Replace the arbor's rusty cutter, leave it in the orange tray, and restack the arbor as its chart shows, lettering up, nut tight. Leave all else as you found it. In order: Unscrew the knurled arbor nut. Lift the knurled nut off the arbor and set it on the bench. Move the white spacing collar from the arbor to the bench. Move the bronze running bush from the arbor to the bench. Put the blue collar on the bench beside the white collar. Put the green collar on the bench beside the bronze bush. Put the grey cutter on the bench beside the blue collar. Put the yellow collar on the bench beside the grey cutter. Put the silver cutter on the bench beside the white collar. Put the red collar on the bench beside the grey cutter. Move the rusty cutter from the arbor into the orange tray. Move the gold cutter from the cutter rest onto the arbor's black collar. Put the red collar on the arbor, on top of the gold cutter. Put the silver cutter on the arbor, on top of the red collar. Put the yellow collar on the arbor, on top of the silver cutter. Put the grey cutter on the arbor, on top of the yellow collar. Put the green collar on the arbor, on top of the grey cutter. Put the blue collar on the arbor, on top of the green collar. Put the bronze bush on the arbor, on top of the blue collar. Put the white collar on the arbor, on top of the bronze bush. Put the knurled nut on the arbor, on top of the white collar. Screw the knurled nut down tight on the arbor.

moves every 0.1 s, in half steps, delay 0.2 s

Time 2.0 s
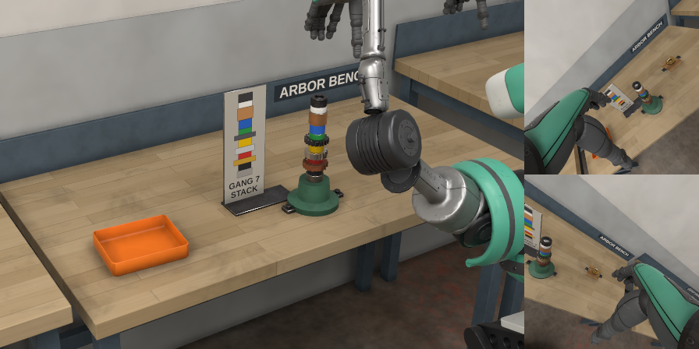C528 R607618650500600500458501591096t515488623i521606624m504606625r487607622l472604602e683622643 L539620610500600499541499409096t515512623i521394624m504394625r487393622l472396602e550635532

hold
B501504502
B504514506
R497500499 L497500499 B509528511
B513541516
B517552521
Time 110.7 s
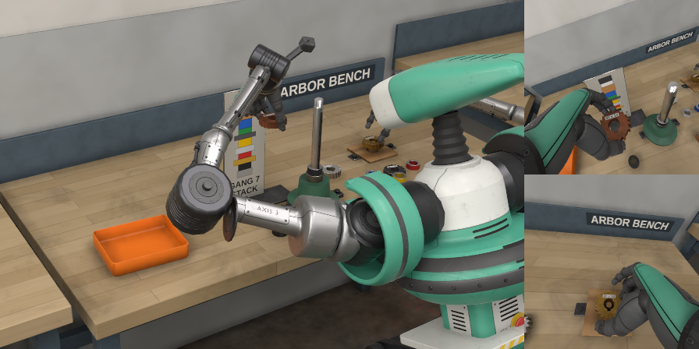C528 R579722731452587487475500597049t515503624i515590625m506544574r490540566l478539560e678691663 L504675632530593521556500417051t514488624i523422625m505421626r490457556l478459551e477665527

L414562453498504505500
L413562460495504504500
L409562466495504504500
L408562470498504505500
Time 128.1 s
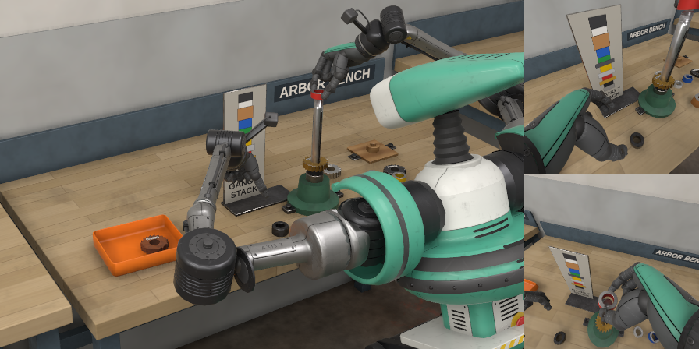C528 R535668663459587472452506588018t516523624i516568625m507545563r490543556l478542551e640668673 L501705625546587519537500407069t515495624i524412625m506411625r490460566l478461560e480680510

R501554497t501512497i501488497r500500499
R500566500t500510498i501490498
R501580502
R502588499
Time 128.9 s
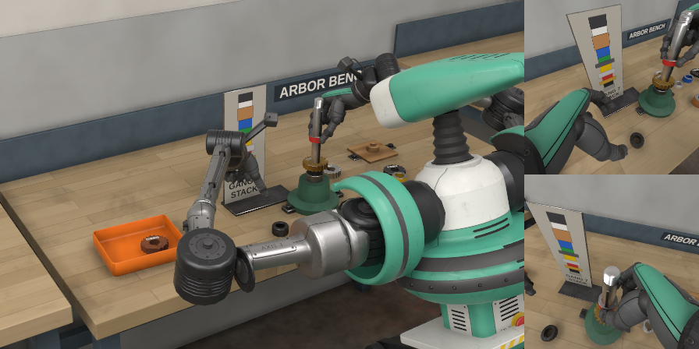C528 R535698663459587472452506588020t516522624i515568626m507545563r490543556l478542551e647681674 L501705625546587519537500407069t515495624i524412625m506411625r490460566l478461560e480680510

R500538500t500509498i500492498
R500518500t500503500i500497500
R500508500t500499500i501500500
Rt500499500i501502500
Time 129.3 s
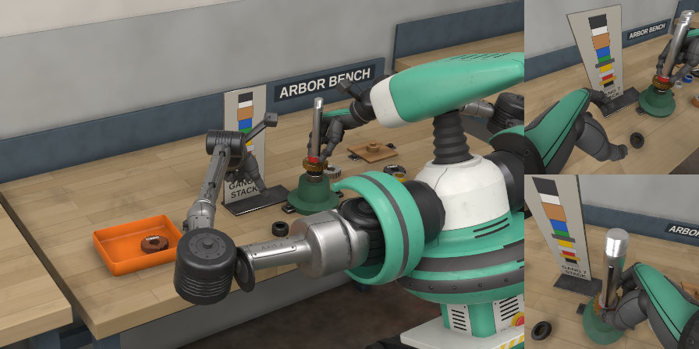C528 R535706663459587472452506588020t516522624i515568625m507545563r490543556l478542551e649685673 L501705625546587519537500407069t515495624i524412625m506411625r490460566l478461560e480680510

Rt500498500i500503500
Rt500498500i500504500
Rt500495500i499509500m500499502r500499501l500499501
Rt499493500i499513500m500499506r500499502
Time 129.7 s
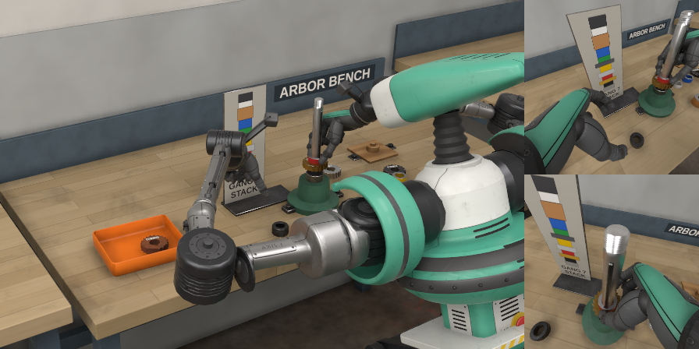C528 R535706663458587472452505588023t516519625i516569625m507545563r490543556l478542551e649685673 L501705625546587519537500407069t515495624i524412625m506411625r490460566l478461560e480680510

Rt499496500i499514500m500498507r500499505l501498505
Ri499512500m500499507r500499504l501499504
Ri500502500m500500506r500499507l501498504
R505496502i500497500l500500504
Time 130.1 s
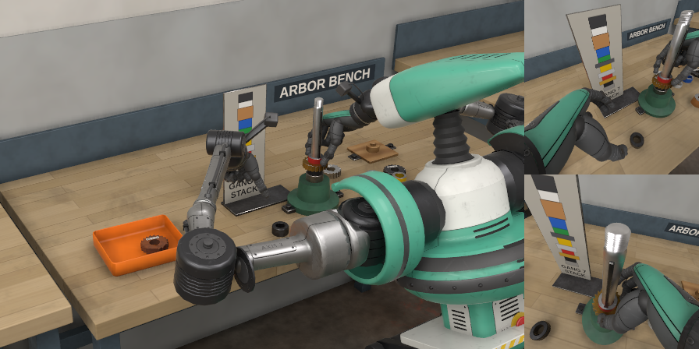C528 R535707663459587472452506588034t515514625i515583625m507543570r490541560l478540555e649685673 L501705625546587518537500407069t515495624i524412625m506411625r490460566l478461560e480680510

R516492507r500499505l500500504
R530486516i500497500m500500501r500500502
R549482530r500500501
R557488544502502499500t500494500i500506500
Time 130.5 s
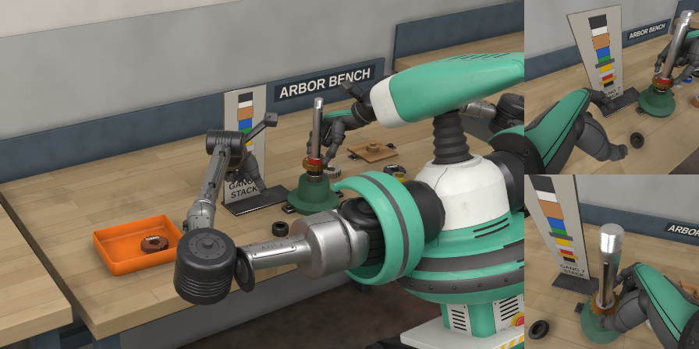C528 R538706664459587472452506588033t515514625i515580625m507544573r490540566l478539559e652684673 L501705625546587519537500407069t515495624i524412625m506411625r490460566l478461560e480680510

R553504556502506499500t500492500i500508500
R536526568503508501500i500507500
R515548576503510503500
R504562580505512502500
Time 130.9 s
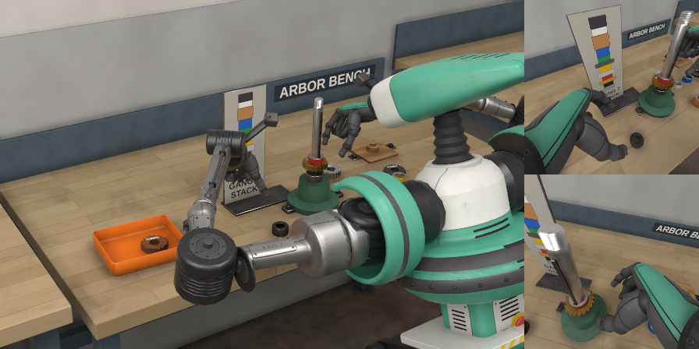C528 R548706675458587474455505589043t515507625i515587625m507543574r490540566l478539559e663685670 L501705625546587519537500407069t515495624i524412625m506411625r490460566l478461560e480680510

R499566582505514502500
R501566577505514502500
R503564566503510503500
R505552550503506501500
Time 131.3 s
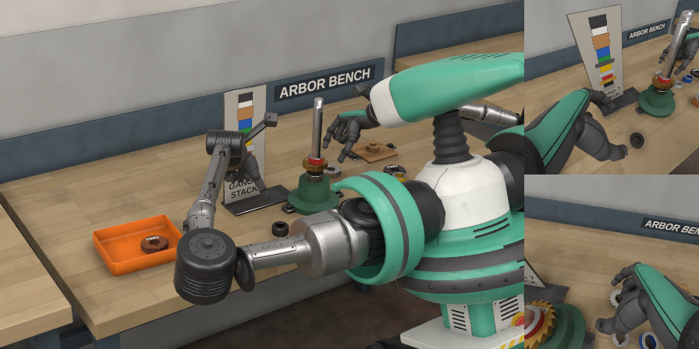C528 R548719692454587480463501593044t515506625i515587625m507543574r490540566l478539559e664690669 L501705625546587519537500407069t515495624i524412625m506411625r490460566l478461560e480680510

R506536532
R505520517
hold
hold
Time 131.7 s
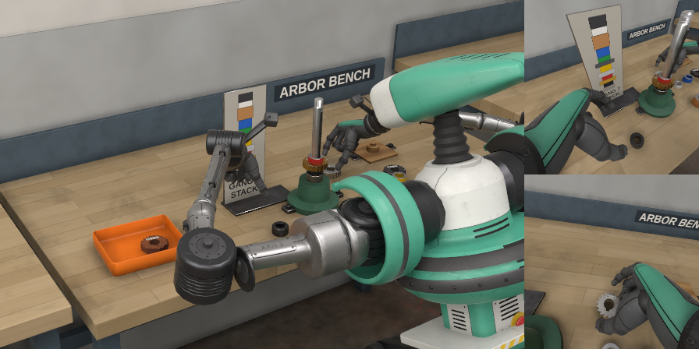C528 R549727699454587482465500594044t515506625i515587625m507543574r490540566l478539559e665693669 L501705625546587519537500407069t515495624i524412625m506411625r490460566l478461560e480680510

hold
R497506499500502500500
R496516501t500502500i500497500
R498528501t500504500i500494500
R500534500
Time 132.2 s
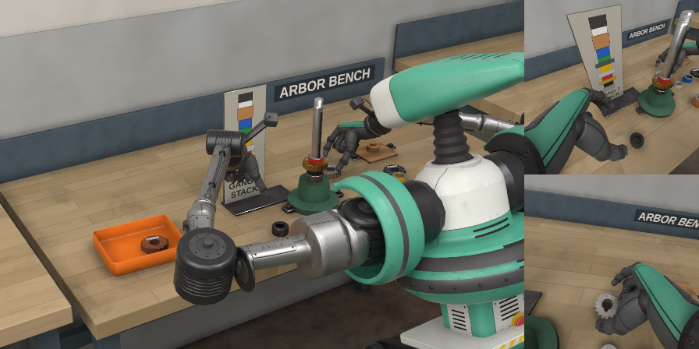C528 R549729700453587483466500594044t515506625i515587625m507543574r490540566l478539559e664693669 L501705625546587519537500407069t515495624i524412625m506411625r490460566l478461560e480680510

R500530500t500504500i500494500
R500520500t500503500i500495500e500500500
R500508500t500503500i500495500
Rt500503500i500495500
